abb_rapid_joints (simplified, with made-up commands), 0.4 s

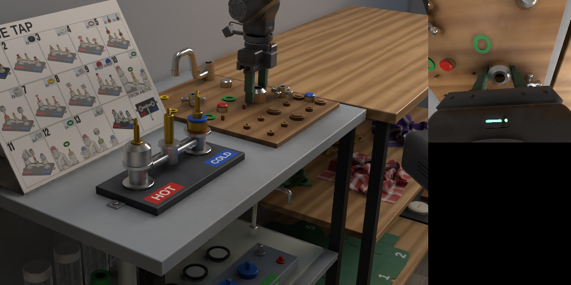R joints -45 54 78 0 48 1, 501 345 28, 0 0 -100, 69 -73 0, 48. Torso joints 476. Base. Camera -925 768 546, 89 -20 -40, -21 -98 1
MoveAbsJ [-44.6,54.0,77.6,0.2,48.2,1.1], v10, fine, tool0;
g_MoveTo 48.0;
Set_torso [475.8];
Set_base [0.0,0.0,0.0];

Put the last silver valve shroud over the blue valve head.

MoveAbsJ [-45.4,52.0,78.1,0.1,49.7,1.9], v50, fine, tool0;
g_MoveTo 38.0;
Set_base [0.0,-0.1,0.0];
